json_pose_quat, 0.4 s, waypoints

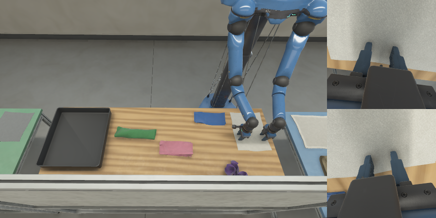R 594 -91 16, 0 1 -100, 100 0 0, 35. L 594 88 15, 0 0 -100, -100 0 0, 37. Base. Camera 1162 -681 1278, -54 0 -84, -1 100 1
{"right": {"position": [0.594, -0.091, 0.016], "rotation": [0.001, -0.705, -0.709, -0.003], "gripper": 0.035}, "left": {"position": [0.594, 0.088, 0.015], "rotation": [0.002, -0.708, 0.707, 0.000], "gripper": 0.037}, "base": [0.000, 0.000, 0.000]}

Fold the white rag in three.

{"right": {"position": [0.593, -0.090, 0.013]}, "left": {"position": [0.593, 0.088, 0.014]}}
